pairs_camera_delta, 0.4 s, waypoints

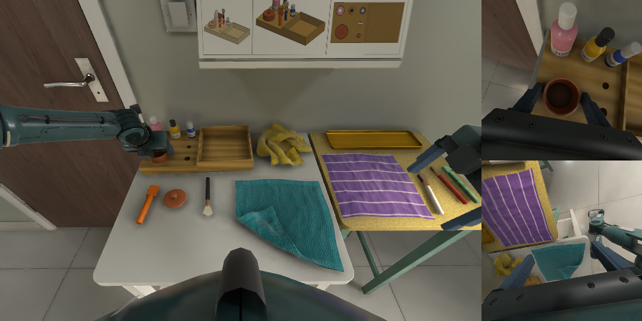R 354 61 404, -17 62 76, 0 77 -63, 110. L -266 -28 704, -3 25 97, 100 -5 4, 74. Base. Head 0 46. Camera 538, 0 -70 -72

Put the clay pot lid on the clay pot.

R: position x=+0 y=+0 z=+0 | L: position x=+0 y=-4 z=-12 rotation rx=+0.0 ry=+0.0 rz=-0.1 grip=-2 | base forward=+0 left=+0 turn_left=+0.0 | head pan=+0.0 tilt=-0.1
